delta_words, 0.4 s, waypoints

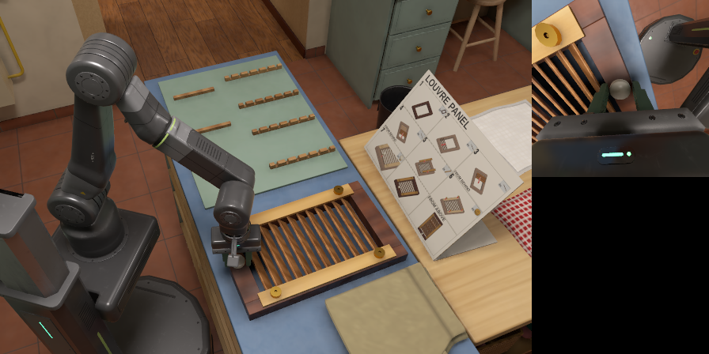R -63 1062 630, 0 100 0, -100 0 -8, 40. Base. Camera 2001, 0 76 65, 100 0 0

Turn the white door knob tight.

R right 1 ccw 48 B500500500
